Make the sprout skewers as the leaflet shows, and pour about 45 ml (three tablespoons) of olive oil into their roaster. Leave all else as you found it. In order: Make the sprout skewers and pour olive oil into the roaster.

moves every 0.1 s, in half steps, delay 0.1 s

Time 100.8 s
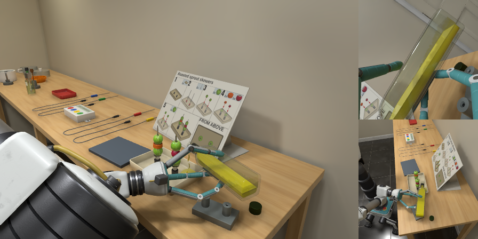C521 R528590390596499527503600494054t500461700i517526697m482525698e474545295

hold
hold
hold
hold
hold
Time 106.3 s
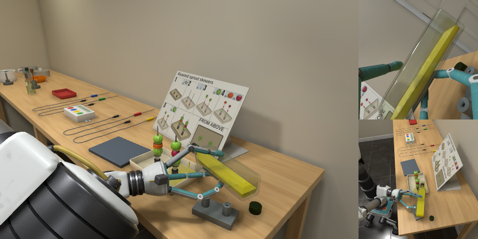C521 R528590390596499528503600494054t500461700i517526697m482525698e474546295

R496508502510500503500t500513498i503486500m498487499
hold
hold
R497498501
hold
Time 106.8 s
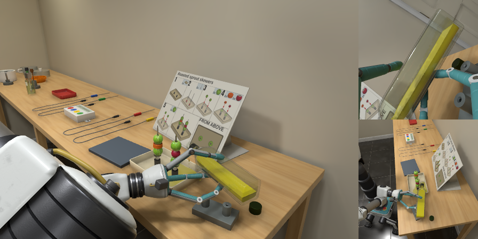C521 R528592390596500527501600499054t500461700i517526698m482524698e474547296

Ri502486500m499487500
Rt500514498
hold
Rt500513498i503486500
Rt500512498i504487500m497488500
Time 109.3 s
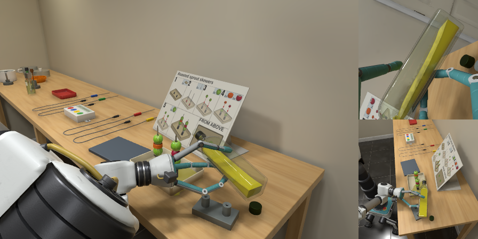C521 R532587392596504528491598515053t500461700i517525698m482524698e474544294

R544486524547500526500t500514498i502487500m499488500
R544486524547500526500t500513498i503487500m497489500
R544486524546500525500
R547486524546500525500i503487500
R548486522546500525500t500512498i504488500m496489500
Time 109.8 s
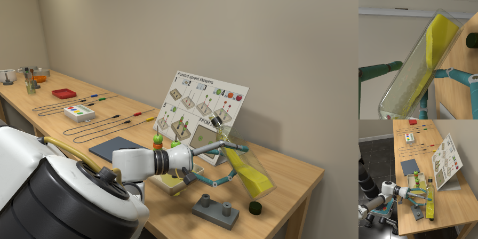C521 R542586397594512531474585546054t500461700i517525698m482524698e475542293

R547486524547500526500m496490500e502486492
R545486522547500526500
R545486522547498526500i502488499
R545486522547500526500t500513498m497489500
R545488522546500528500t500514498i500488499
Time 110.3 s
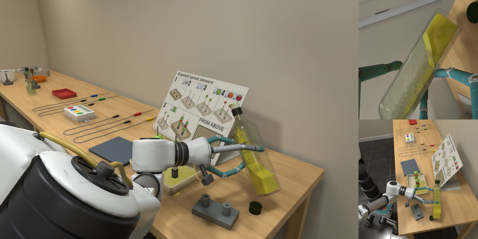C521 R551585402591519536460560570054t500460700i518525698m483523698e475540292

R545488522546500528500t500515497i499487499m498488499
R547488524546498525500i499488499
R545488522546498525500e501500503
R541488520542500523500t500517497i497488498m498488499e501502505
R535494519537500520500t500519497i495487498m500487499e501504505
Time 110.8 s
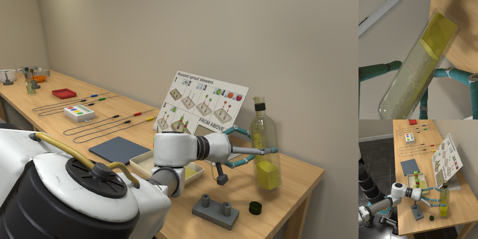C521 R561584407587523543452526584053t500459700i518524698m484523697e475541293

R528500515530500516500t500520497i494486498m501486499
R520514510522500513500
R512524507514500508500i494487498
R504530505i495488498m499487499
R498528503
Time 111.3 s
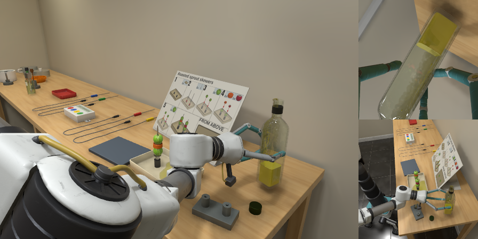C521 R567586410585524548450503587052t500459700i518523698m484522697e475543294

R497520501t500518497i497489498m498488499
Rm497488499
R497500501500500500500
Rt500519497i496488498m499487499
Rt500521497i494487498m501486499
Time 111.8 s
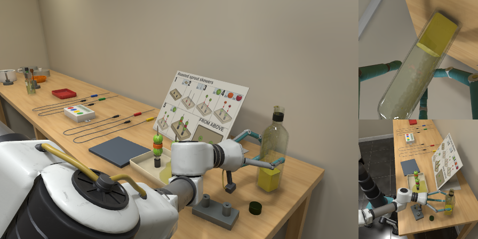C521 R567590410584524548450502587052t500459700i518523698m484522697e474546296

Rt500522496i493487497
Rt500521496
Ri495488498m500486499
hold
Rt501520497i496489498m499487499
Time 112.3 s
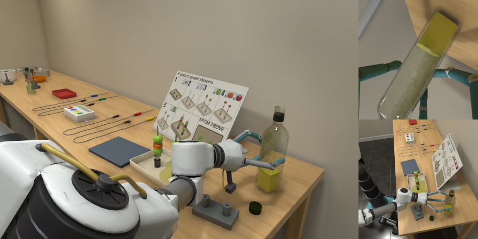C521 R568590410584524548450501587052t500459700i517523697m484522698e474546296

Rt500513498i497493499m501494499
Rt500503500i499498500m500498500
Rt500499500i501500500m499500500
Rt500498500i501500500m498500500
Rt500499500i501501500m497500501
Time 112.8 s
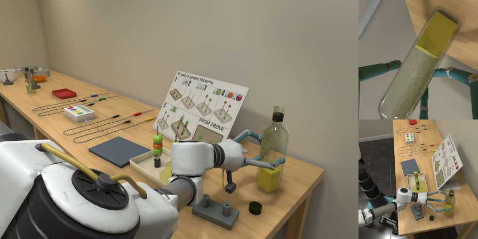C521 R568590410584524548450501587054t500457700i519524698m485523697e474546296

R496500500t500498500i501501500m496500500
Rt500494500i510502501m488502501
Rt500489499i519503501m476507501
Rt500486499i523504501m472506501
Rt500489499i518503500m481503500
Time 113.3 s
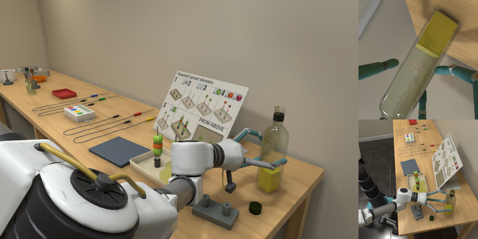C521 R567590410584524548450502587074t500449700i530526699m470526699e474546296

Rt500495500i511502500m492500500
Rt500501500i505500500
R493496500t500498500i506502500m496501500
R483494494t500493500i509504500m492504500
R467490485t500494500i507504500
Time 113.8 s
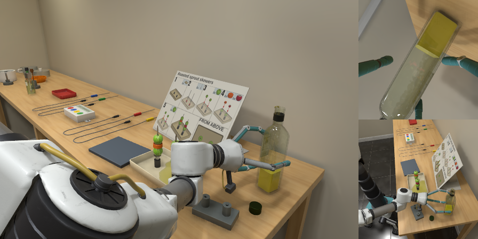C521 R567590410584524548450502587104t500440699i550529699m451529699e474546296

R451486473
R438478467500500504500
R431470463498500508500e482466445
R428458464494500513500
R430448465491500518500
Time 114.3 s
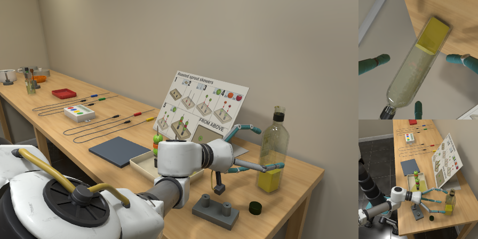C521 R558588405584526548450501587118t500434699i556533699m444533699e471543288

R436446466489500522500
R448452473489500519500
R460466481491500515500
R476480490
hold
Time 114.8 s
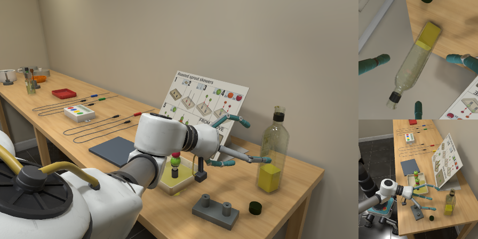C521 R547580398580538546450500587118t500434699i556533699m444533699e470533279

hold
hold
hold
hold
hold
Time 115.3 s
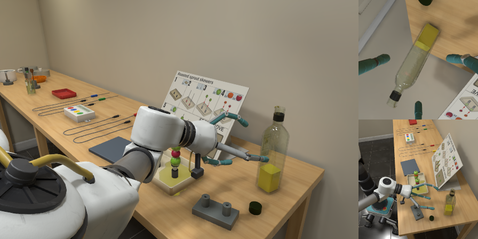C521 R546579398579541546450500587118t500434699i556533699m444533699e469532279

hold
hold
hold
hold
hold
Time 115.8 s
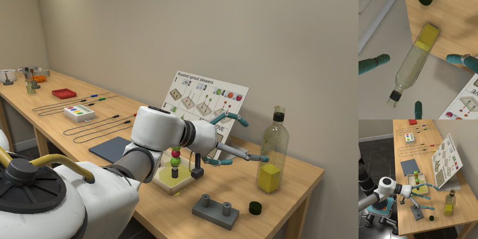C521 R546579398579541546450500587118t500434699i556533699m444533699e469532279

hold
hold
hold
hold
hold
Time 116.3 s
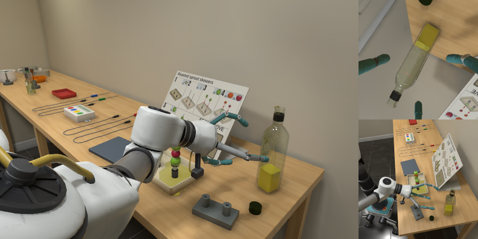C521 R546579398579541546450500587118t500434699i556533699m444533699e469532279

hold
hold
hold
hold
hold
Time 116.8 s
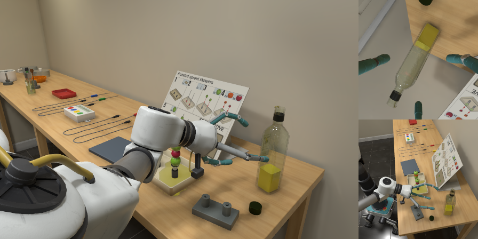C521 R546579398579541546450500587118t500434699i556533699m444533699e469532279

done
